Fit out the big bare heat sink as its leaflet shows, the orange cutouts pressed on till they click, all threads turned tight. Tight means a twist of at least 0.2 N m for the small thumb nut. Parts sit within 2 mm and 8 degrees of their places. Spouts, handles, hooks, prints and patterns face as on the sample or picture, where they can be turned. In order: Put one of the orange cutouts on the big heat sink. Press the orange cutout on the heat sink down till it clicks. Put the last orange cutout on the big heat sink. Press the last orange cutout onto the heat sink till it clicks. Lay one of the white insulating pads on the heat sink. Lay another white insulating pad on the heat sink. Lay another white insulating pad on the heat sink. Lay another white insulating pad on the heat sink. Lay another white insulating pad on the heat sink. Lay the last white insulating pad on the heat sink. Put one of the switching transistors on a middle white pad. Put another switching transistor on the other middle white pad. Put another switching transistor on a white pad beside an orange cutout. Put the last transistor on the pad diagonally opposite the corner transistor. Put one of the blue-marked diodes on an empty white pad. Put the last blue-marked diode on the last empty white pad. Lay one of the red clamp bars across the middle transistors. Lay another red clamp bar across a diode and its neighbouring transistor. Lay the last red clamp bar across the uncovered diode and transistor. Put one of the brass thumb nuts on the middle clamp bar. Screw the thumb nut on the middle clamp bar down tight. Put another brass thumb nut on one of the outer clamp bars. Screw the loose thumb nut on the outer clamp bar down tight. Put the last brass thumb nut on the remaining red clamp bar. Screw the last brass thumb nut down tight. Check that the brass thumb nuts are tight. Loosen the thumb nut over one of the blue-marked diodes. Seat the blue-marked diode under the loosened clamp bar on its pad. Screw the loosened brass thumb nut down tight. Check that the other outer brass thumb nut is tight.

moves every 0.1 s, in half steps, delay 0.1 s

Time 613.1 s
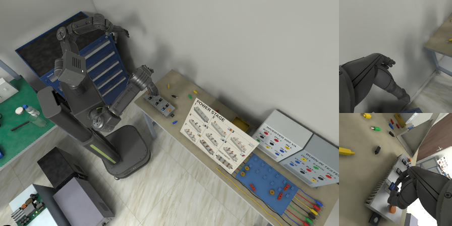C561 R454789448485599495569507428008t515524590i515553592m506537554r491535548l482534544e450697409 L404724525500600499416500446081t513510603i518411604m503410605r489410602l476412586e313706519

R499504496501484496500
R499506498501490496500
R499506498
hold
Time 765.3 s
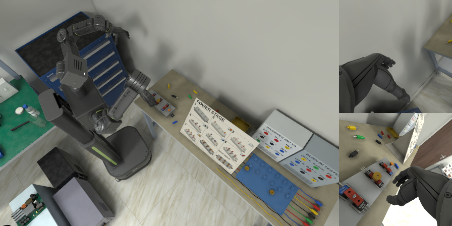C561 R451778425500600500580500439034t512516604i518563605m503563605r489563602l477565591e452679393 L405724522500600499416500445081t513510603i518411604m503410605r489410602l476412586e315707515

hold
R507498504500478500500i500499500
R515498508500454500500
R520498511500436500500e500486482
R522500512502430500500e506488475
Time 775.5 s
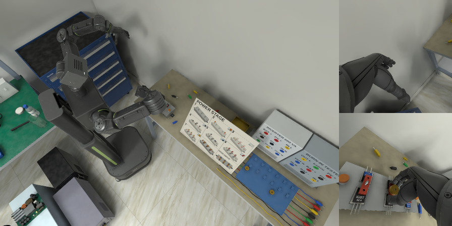C561 R463785433500600500590500544034t512516604i518562605m503563605r489563602l477565592e471696371 L405724522500600499416500445081t513510603i518411604m503410605r489410602l476412586e315707515

R499500496500444500500t501508500i500492500m500492500r500492500l500492500e521548423
R501500496500468500500t501504500i500496500m500496500r500495500l500494500e512538453
R499500498500490500500t501510498i499496499m500498499r500495500l500495500
R499500498502500500500t502522493i499490497m500495498r500495500l500496500e505522487
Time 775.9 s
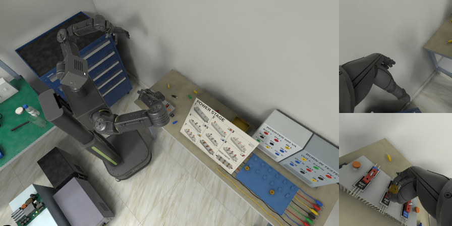C561 R463785433500600499572500569023t513522604i518557605m503557605r489557602l477558592e474703358 L405724522500600500416500445081t513510603i518411604m503410605r489410602l476412586e315707515

Rt503532486i499483495m501491497e504516493
R500498498502506500500t503528487i500485495
R502498499500524500500t504530485i500484494m501490496
R502498500500544500500i499484494e497496545
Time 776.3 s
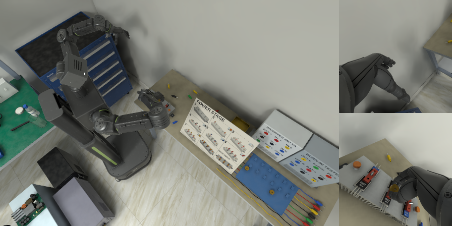C561 R462785432500600500573500568016t513527603i518555605m504557605r489552602l477555592e475706356 L405724522500600500416500445081t513510603i518411604m503410605r489410602l476412586e315707515

R502498500500556500500
R502498500500558500500e490482564
R502498499500556498500e485472566
R503498497500554498500t509529485i499486495m500488496e475454574
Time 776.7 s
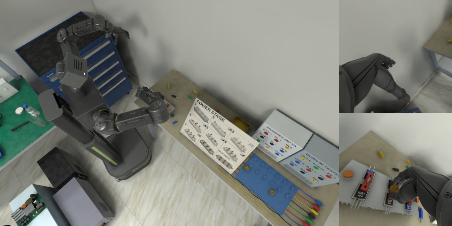C561 R462785433499600500590501544016t508527603i518554604m504558605r489552602l477555592e475705363 L405724522500600499416500445081t513510603i518411604m503410605r489410602l476412586e315707515

R503498497499554498500e468446577
R505498495498554500500t513529485e463446573
R505498495500554500500e460450570
R505498495500552500500t512522491i498490497m500490497e459456564
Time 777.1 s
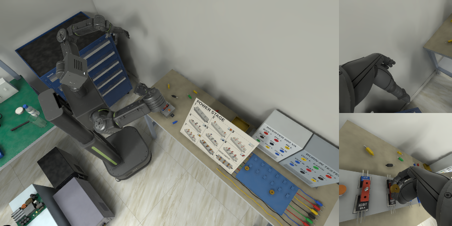C561 R462785433500600500598500519015t506528603i520553604m504559605r489552602l477555592e470697376 L405724522500600499416500445081t513510603i518411604m503410605r489410602l476412586e315707515

R505498495500540498500t504508498i499497499m500497499
Rt500499500i500501500m500501500r500501500l500501500
R504498493500512500500t501499500i499502500m500501500r500502500l500502500
R501498494500506500500t502499500i499502500m500502500r500503500l500503500
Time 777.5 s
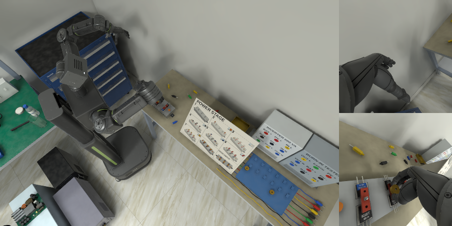C561 R463785433500600500600500495019t504525603i521554605m504559605r489553602l477555592e465692384 L405724522500600499416500445081t513510603i518411604m503410605r489410602l476412586e315707515

Rt502499500i500502500m500503500r500503500l500503500
Rt502494500i500506500m500506500r500507500l500507500
Rt506491501i499508501r500508500l500507500
Rt506492501i498505501m500502500
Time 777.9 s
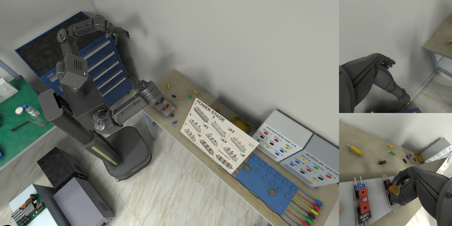C561 R463785433500600500600500493028t506521603i520559605m504564605r489559602l477561592e465692384 L405724522500600499416500445081t513510603i518411604m503410605r489410602l476412586e315707515

Rt505497501m500498500
R501498496
R501498496
hold
R499498496
hold
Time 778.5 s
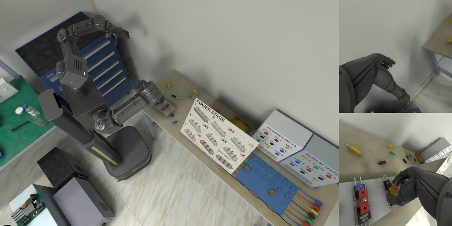C561 R463785433500600500600500493034t512516604i518562606m504563605r489563602l477564592e465692384 L405724522500600499416500445081t513510603i518411604m503410605r489410602l476412586e315707515

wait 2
R499500498500486500500
R499500498500468500500e499490487
R499500496500448500500
R499498496500432500500
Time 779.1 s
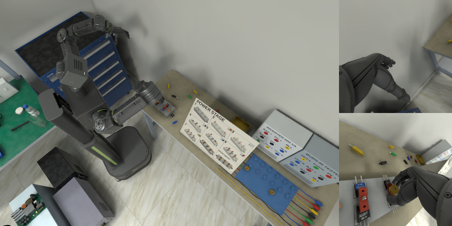C561 R463785433500600500600500500034t512516604i518562606m504563605r489563602l477564592e465691383 L405724522500600499416500445081t513510603i518411604m503410605r489410602l476412586e315707515

R499498496500424500500e528512429
R499498498500424500500t501503500i499496500m499497500r500497500l500497500e538536413
R499500496500446500500t501508500i499494500m499492500r500492500l500492500e538544423
R501500496502470500500t500510500i500494500m500490500r500490500l500490500
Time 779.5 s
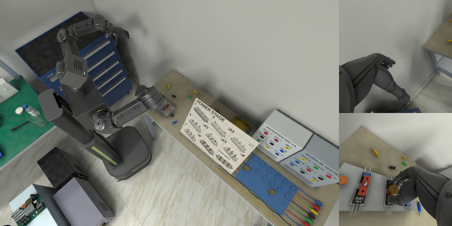C561 R463785433500600500594500535033t512516604i518562606m504563605r489563602l477564592e469692373 L405724522500600499416500445081t513510603i518411604m503410605r489410602l476412586e315707515

Rt500504500i500494500m500495500r500495500l500495500
R498498500500500500500i500499500m501500500r500496500l500496500
Rt501512497i500492498m500497499r500496500l500496500
R499500498500506500500t503525490i499486495m500492497
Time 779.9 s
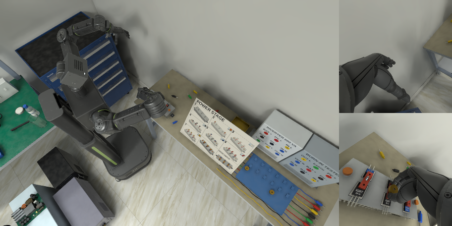C561 R463785432500600500585500552021t513522605i518557606m503556606r489554602l477556592e471696367 L405724522500600499416500445081t513510603i518411604m503410605r489410602l476412586e315707515

R499500498502524500500t504529487i499483494m500490496
R500498498500544500500t503523491i499487495m501492497
R500498498500556500500t503524490i499484494m501490496r500498500l500499500
R500498498500556500500t505528488i499482494m501489496e487498550
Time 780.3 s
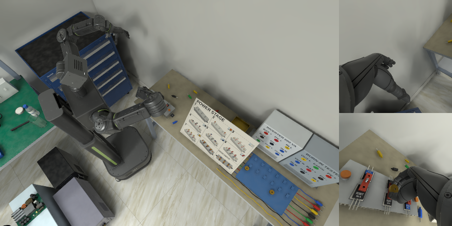C561 R463785433500600500591500542017t511525604i518556605m503555605r489550602l477552592e471696369 L405724522500600500416500445081t513510603i518411604m503410605r489410602l476412586e315707515

R500500498500552500500t506523491i499485496m500491497e477480558
R500498498500552500500t508525489i499485495e465462565
R500498498500552500500t510528488i499484494m501490496e462464563
R500498498500552498500t511528487
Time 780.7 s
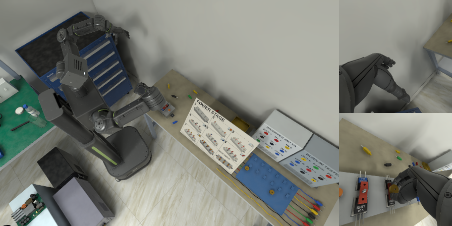C561 R463785433500600500599500512016t507526604i518554605m503555605r489549602l477551592e468694378 L405724522500600499416500445081t513510603i518411604m503410605r489410602l476412586e315707515

R501498496500552498500t513528488
R501498496500548500500t511521493i498489496m500492497
R501498496500536500500t505507499i499497499m499497499e490502524
R500498498500522500500t502499500i500501500m499500500r500501500l500501500
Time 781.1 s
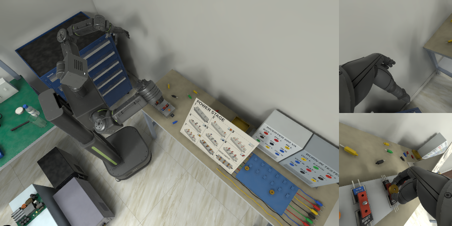C561 R463785433500600500599500485016t505526603i519553605m504556606r489549602l477551592e465693385 L405724522500600499416500445081t513510603i518411604m503410605r489410602l476412586e315707515

Rt503499500i500502500m500501500r500502500l500502500e488490516
Rt503498500i500502500m500502500r500503500l500503500
Rt503498500i500502500m500502500r500503500l500503500
Rt503494500i499505500m500505499r500507500l500507500
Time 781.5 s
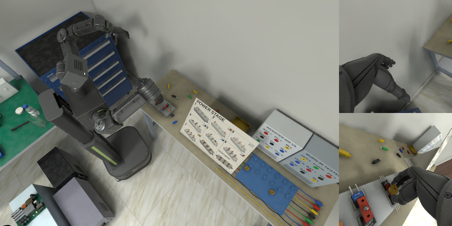C561 R463785433500600500596500473021t504523603i519556605m504558606r489550602l476553592e463691388 L405724522500600500416500445081t513510603i518411604m503410605r489410602l476412586e315707515

Rt505492501i499508500m500506500r500511500l500510500
Rt505494501i499505500m500504500r500510500l500509500
Rt504497501l500506500
hold
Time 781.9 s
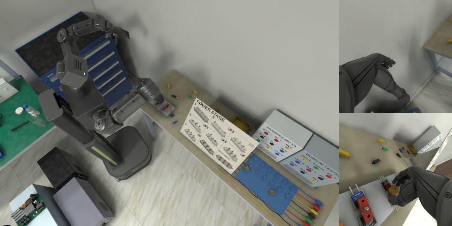C561 R463785433500600500596500472033t509517604i518562605m503563605r489559602l476561592e463691388 L405724522500600499416500445081t513510603i518411604m503410605r489410602l476412586e315707515

Rt502500500
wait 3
R499500496500486500500t500501500m500499500
R497500495500470500500
R497498495500448502500
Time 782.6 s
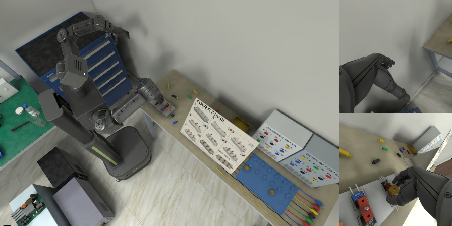C561 R463785433500600500596500473035t513515604i518563605m503563606r489563602l476565592e463691388 L405724522500600499416500445081t513510603i518411604m503410605r489410602l476412586e315707515

R497498497500432502500
R499498498500424500500
R497500497500424500500t500502500i500497500m500497500r500497500l501498500e523504442
R497500495500444500500t500508500i500492500m500491500r500492500l500492500
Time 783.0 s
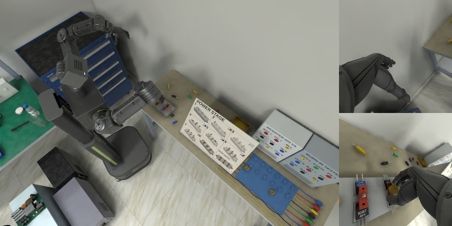C561 R463785433500600500600500503034t513516604i518563605m504562606r489563602l476565592e465690382 L405724522500600499416500445081t513510603i518411604m503410605r489410602l476412586e315707515

Rt500510500i500489500m500494500r500490500l500489500
Rt500504500i500495500m500494500r501495500l500496500
Ri499500499m500499499r501496500l500496500
R498498500500502500500t501512496i499492497m500495498r500495500l500495500
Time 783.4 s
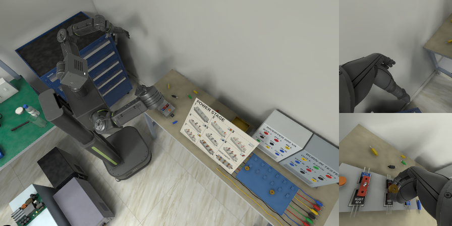C561 R463785432500600499594500533021t513523605i518556606m503556606r489554602l476556592e467690376 L405724522500600499416500445081t513510603i518411604m503410605r489410602l476412586e315707515

R499498498500506500500t503525490i499485495m500492496
R500498498502524500500t503526490i499484495m500491497
R500498498502544500500t503522492i499485496m500492497
R500498498500556500500
